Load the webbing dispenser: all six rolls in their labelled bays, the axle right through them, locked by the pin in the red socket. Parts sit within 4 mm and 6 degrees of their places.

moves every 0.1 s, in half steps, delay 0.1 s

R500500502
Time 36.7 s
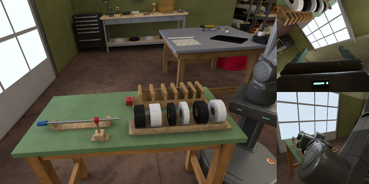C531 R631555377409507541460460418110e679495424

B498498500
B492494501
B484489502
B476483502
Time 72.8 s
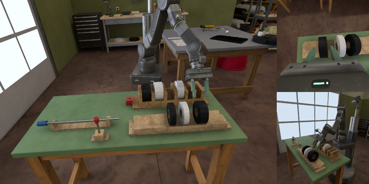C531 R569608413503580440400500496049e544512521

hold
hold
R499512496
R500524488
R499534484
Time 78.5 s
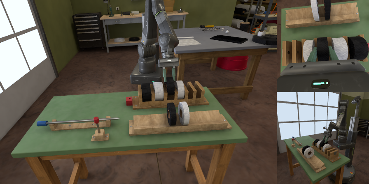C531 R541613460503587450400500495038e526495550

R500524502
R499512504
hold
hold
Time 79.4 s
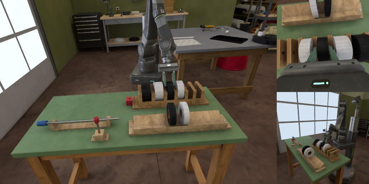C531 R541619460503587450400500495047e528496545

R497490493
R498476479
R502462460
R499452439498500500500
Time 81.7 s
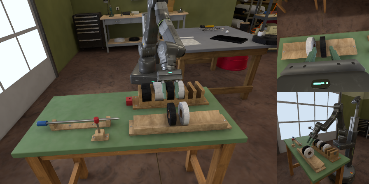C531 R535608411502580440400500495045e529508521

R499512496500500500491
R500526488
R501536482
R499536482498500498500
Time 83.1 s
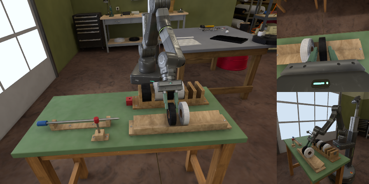C531 R535619406503580440400500495028e530514512

hold
hold
R499488508
R499470516500500500490
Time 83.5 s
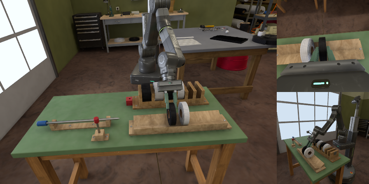C531 R535619406503580440400500496025e530514513

R499448526
R499430538
R503422547
R514422556502500500500
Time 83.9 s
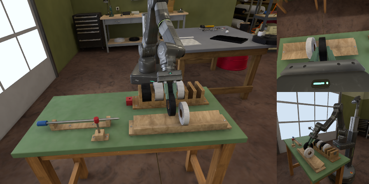C531 R535607412503580440400500495025e529508521

R531434561504500501500
R551452565506500501500
R565472567508500501500
R575482567508500500500
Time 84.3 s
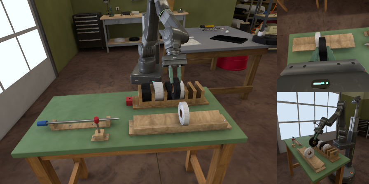C531 R544594426502582443400500496025e529500536

R577488567508500500500
R577490567506500499500
R570494570506500499500
R561500577506500499500
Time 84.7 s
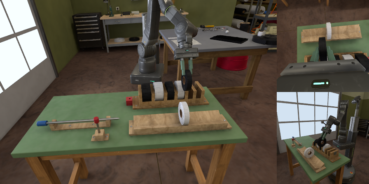C531 R561592441502585447400500496025e532497546

R544514580506500499500
R523522573
R505524560
R498518542
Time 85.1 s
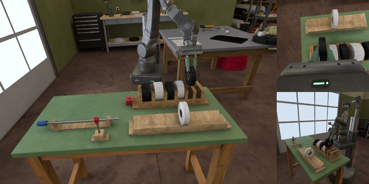C531 R569595457502586450400500496025e532495554

R497512526
hold
hold
hold
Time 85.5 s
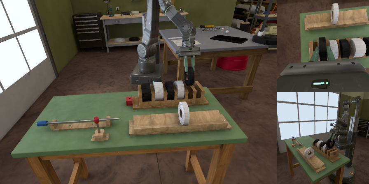C531 R569598462502587450400500496025e531494556

hold
hold
hold
R498498500
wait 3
R498506502
R498514500
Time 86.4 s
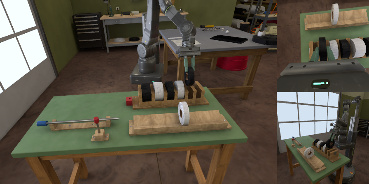C531 R569598461502587450400500496025e531494556

R498520500
R500524500
R500530502
R498534502
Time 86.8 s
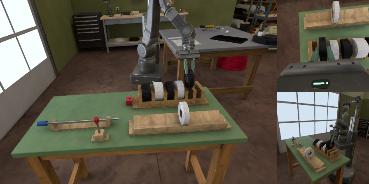C531 R569602461502587450400500496025e533495554

R498538502
R498542502
R498544502
R500540502
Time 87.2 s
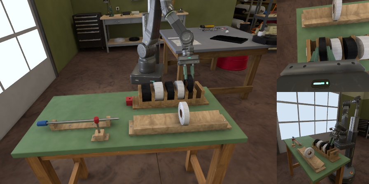C531 R569611461502587450400500496025e537497549

R500532502
R498524502
R498514502
hold
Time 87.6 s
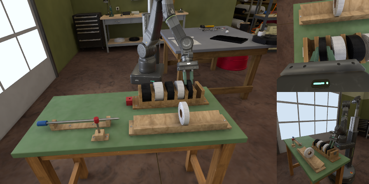C531 R569619461502587450400500496025e540499544

hold
R498500500500500500511
hold
hold
hold
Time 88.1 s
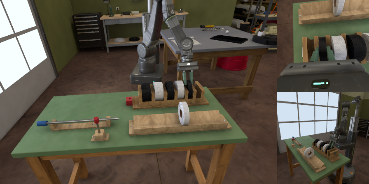C531 R568619461502587450400500496028e540499543

R498496498
R499482484
R498466465
R494452444
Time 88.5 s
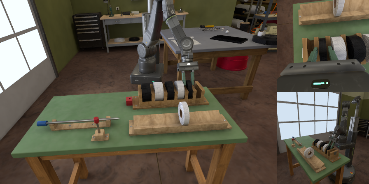C531 R569618460502587450400500496036e540499543

R486448424498500502500
R468462413494500501500
R450480407492500500500
R443494404490500500500
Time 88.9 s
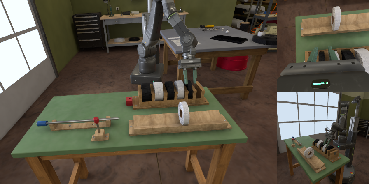C531 R565609444502586448400500496036e538500540

R440500405488500500500
R443500412488500498500
R452500420490500498500
R471500438
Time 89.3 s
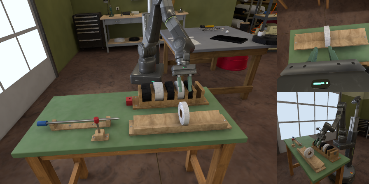C531 R553608423503582442400500496036e535505528

R488498457
R496496479498500502500
hold
hold
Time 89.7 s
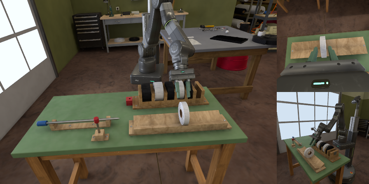C531 R549608412503580440400500495036e535509521

hold
R500498502
hold
hold
R499498504
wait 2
